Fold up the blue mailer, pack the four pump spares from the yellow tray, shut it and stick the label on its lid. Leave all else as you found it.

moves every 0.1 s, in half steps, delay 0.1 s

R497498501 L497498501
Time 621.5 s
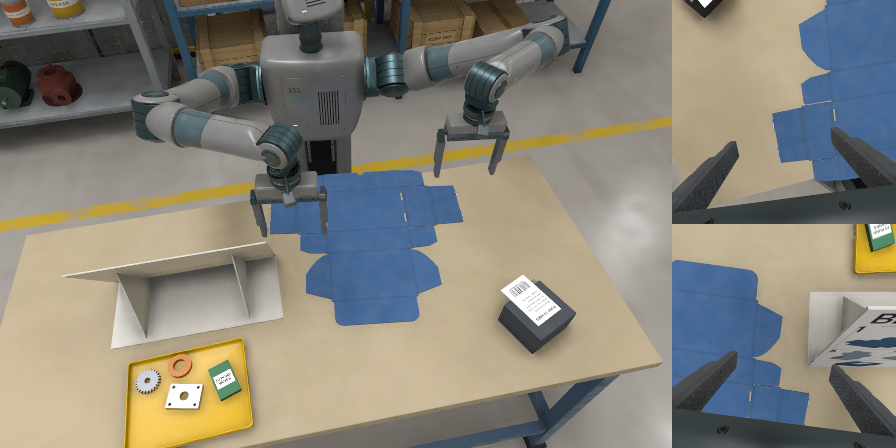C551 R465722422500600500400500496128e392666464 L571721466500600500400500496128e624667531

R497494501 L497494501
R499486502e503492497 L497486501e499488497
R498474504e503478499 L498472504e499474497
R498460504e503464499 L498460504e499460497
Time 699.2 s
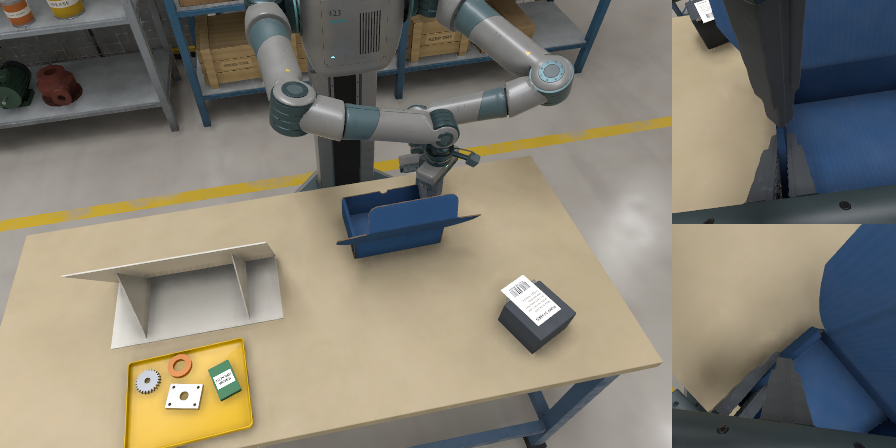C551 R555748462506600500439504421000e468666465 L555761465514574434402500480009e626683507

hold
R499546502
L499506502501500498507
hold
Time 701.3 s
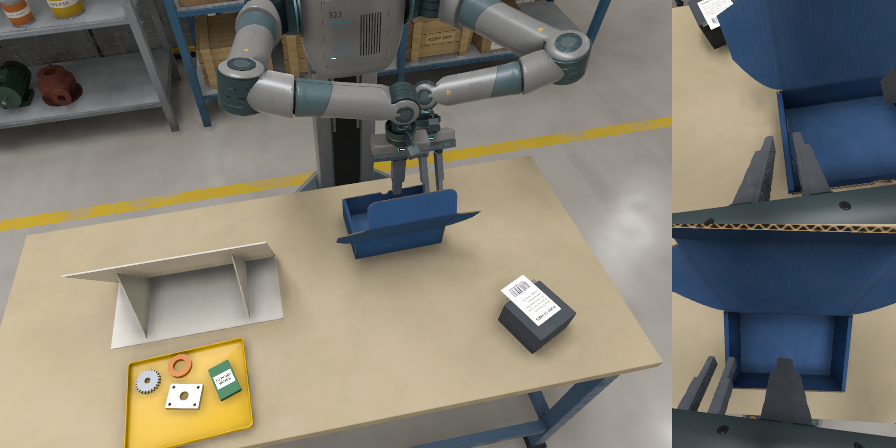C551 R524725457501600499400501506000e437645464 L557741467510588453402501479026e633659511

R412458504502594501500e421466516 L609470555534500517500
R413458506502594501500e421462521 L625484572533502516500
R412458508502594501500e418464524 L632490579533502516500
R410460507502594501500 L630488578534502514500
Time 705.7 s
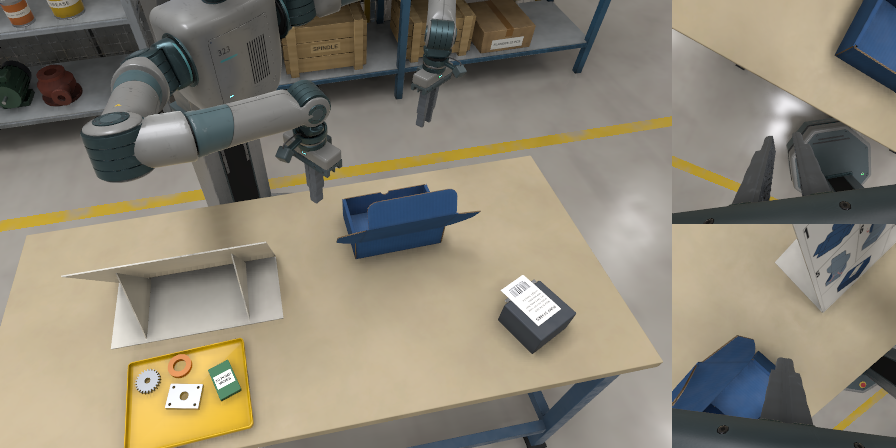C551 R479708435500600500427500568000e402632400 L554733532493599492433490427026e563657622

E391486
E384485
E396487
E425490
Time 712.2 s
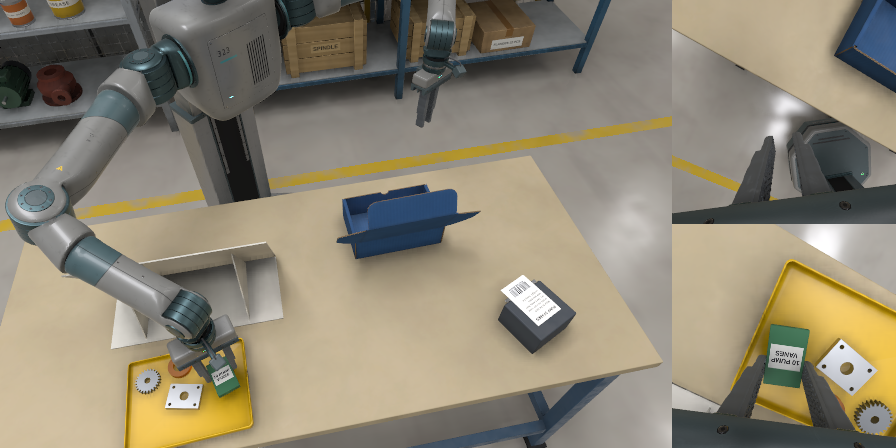C551 R424759355500600500413500450049e353667395 L554733532493599492433490427026e563658622

R602404560500508500500
R610404562500508500500
R610402562500508500500
R605404567502508501500e582456494
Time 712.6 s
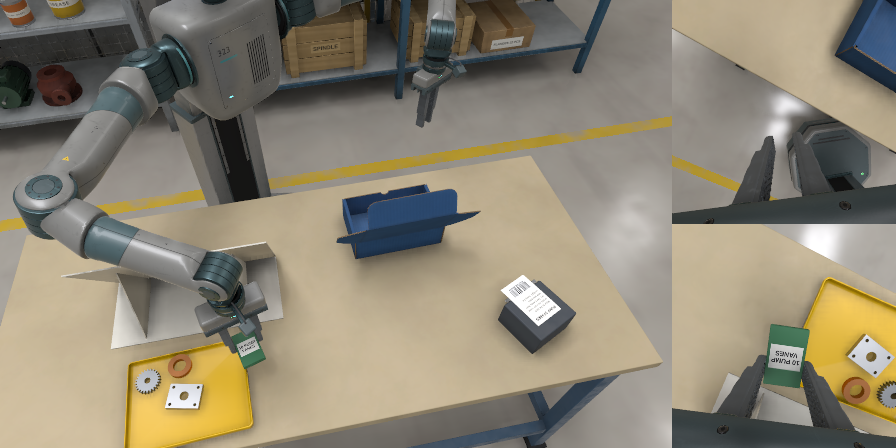C551 R442742365500600500411500455049e361660394 L554733532493599492433490427026e563657622

R600408573500508500500e581454497
R593414581500508500500e579454501
R586422590500508500500e575460503
R580428601501508498500e571460506
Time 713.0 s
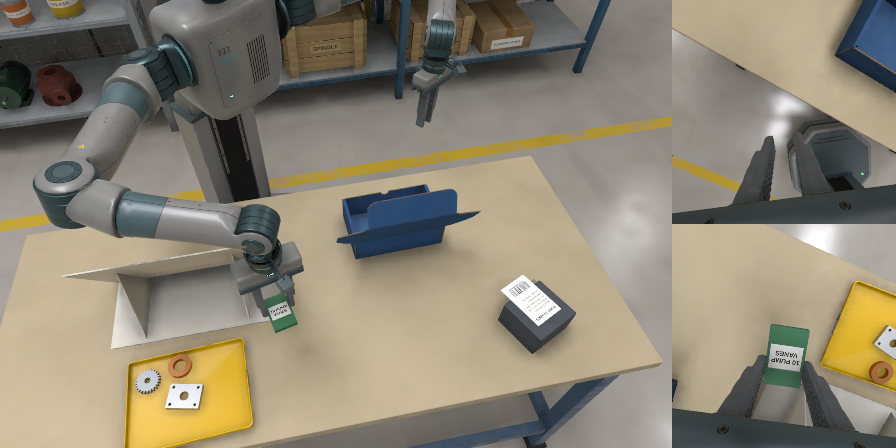C551 R460726378500600500409500459049e375652393 L554734532493599492433490427026e563657622

R575434612501508498500e568462509
R565440625501508498500e569460511
R555446635502508501500e569462514
R548458641502508501500e569466516
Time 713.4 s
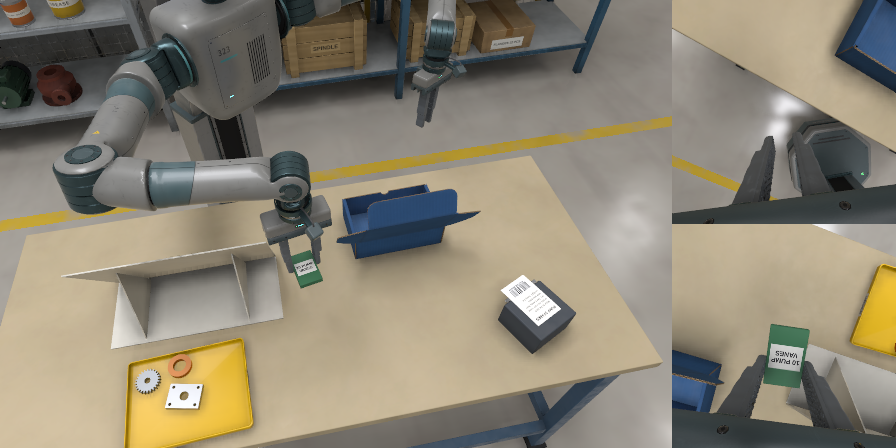C551 R474715398500600500407500464049e387645394 L554733532493599492433490427026e563657622

R545470637503508499500e572472518
R548486632501508498500e582480521
R555502624501510498500e589484524
R564524615500510500500
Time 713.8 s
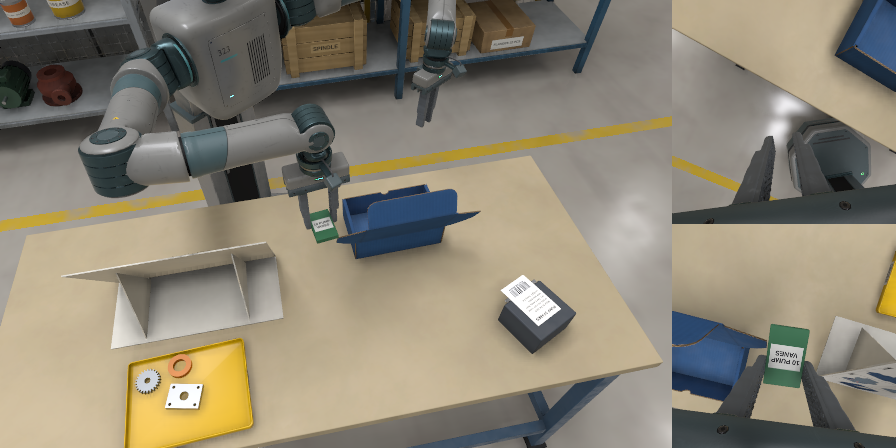C551 R484711425500600500405500470049e403638399 L554733532493599492433490427026e563657622

R573546606503508499500
R582568593503508499500
R588588578501508498500
R589602567501508498500
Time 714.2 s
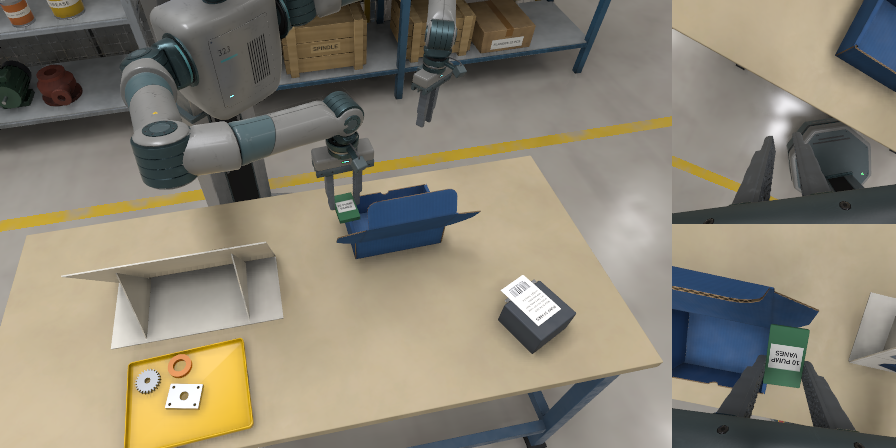C551 R499722443499600500403499475049e424642405 L555734532493599492433490427026e563657622

R591608564499508497500e608566548
R574610553499508497500e593566547
R546612533e564566534
R518614514
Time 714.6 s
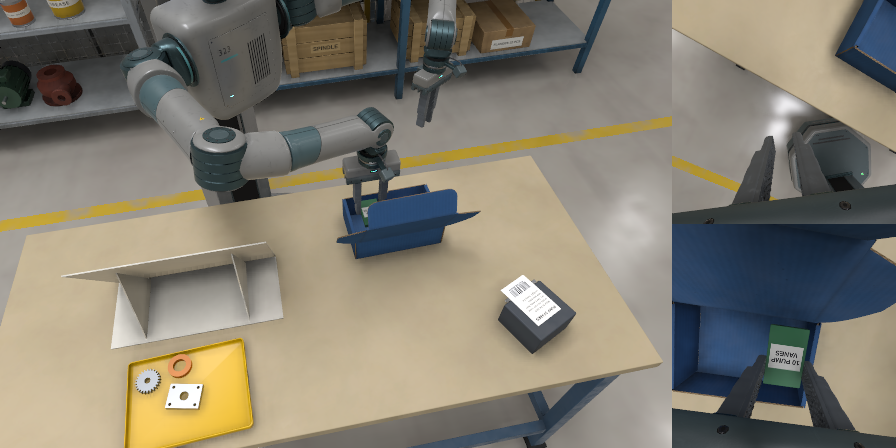C551 R512740452499600500402499480049e438651411 L555734532493599492433490427026e563657622

R502614501
R496604495
R496584495
R496560498
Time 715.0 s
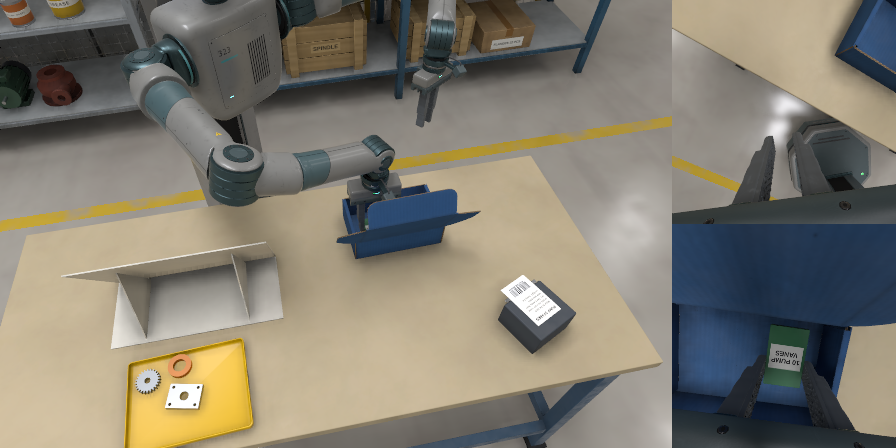C551 R513761453500600501402500480049e443666414 L554733532493599492433490427026e563657622

R498536499
R497518501
R496506500
hold
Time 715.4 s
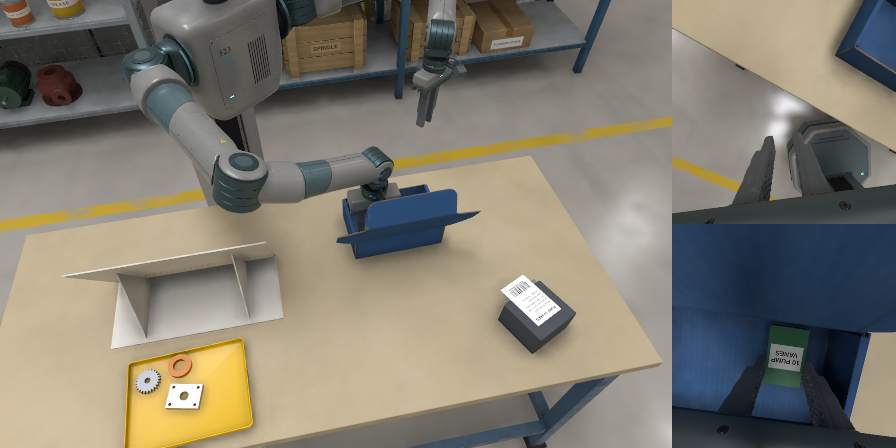C551 R513767453500600500402500480049e443669414 L555734532493599492433489427026e563658622

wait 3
R496498498
R495498497
hold
hold
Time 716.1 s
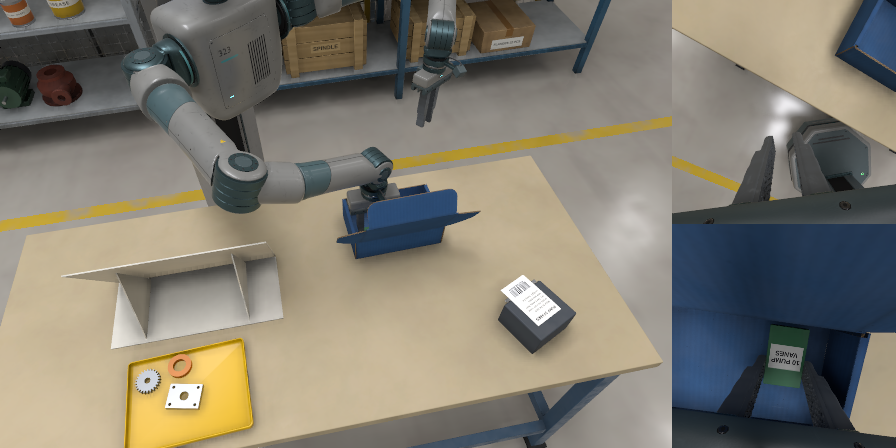C551 R513767453500600500402500480049e443669414 L555734532493599492433489427026e563658622

hold
R497500501500500500510
R497500501500500500509
hold
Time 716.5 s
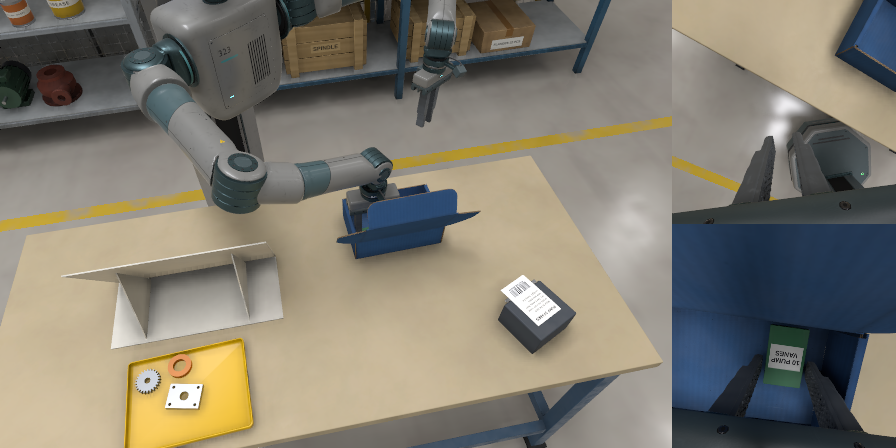C551 R513767453500600500402500480059e443669414 L555734532493599492433490427026e563658622

hold
R497492501
R497462501
R497426501
R502392501
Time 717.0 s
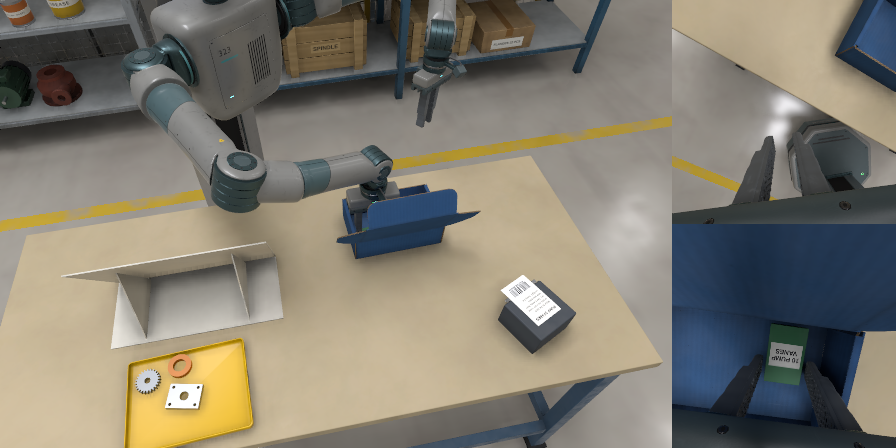C551 R513761453500600500402500480058e442666413 L555734532493599492433490427026e563658622

R499374502
R479370489e474416489
R449374473500502500500e448416475
R415384455500504500500
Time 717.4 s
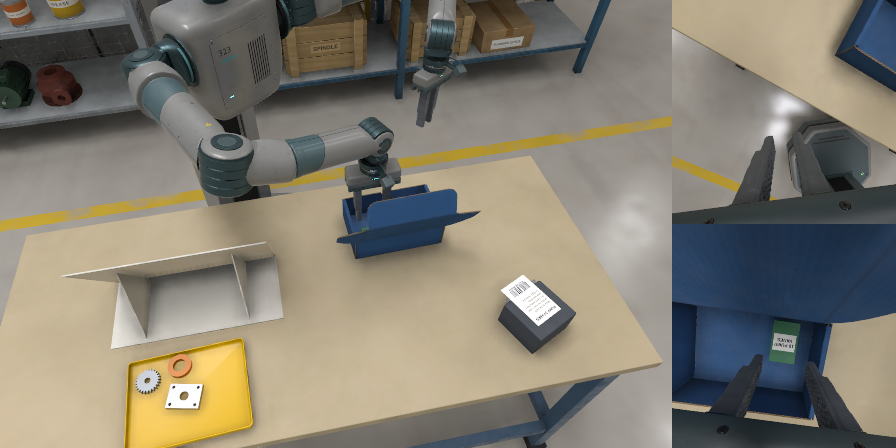C551 R511742452500600500402500480058e440656412 L555734532493599492433489427026e563658622

R394392444502506501500
R387398436502506501500
R395406429501506503500
R411418417501506503500
